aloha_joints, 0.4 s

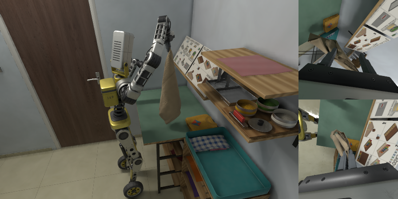R joints 146 12 -93 52 126 -114 120, 405 -69 1464, 24 11 -96, 90 33 27, 4. L joints 6 37 34 132 97 -81 -83, 380 248 1189, 61 -75 -26, 52 12 85, 70. Torso joints 480. Base. Camera -101 -1217 1826, 24 81 -53, 95 -31 -5
[0.103, 0.652, 0.597, 2.308, 1.700, -1.413, -1.444, 0.64, 2.549, 0.204, -1.616, 0.909, 2.194, -1.991, 2.094, 0.03, 0.480, 0.000, 0.000, 0.000]

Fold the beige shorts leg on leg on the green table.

[0.149, 0.682, 0.484, 2.345, 1.650, -1.360, -1.199, 0.64, 2.561, 0.207, -1.644, 0.915, 2.213, -1.968, 2.250, 0.05, 0.480, 0.000, 0.000, 0.000]
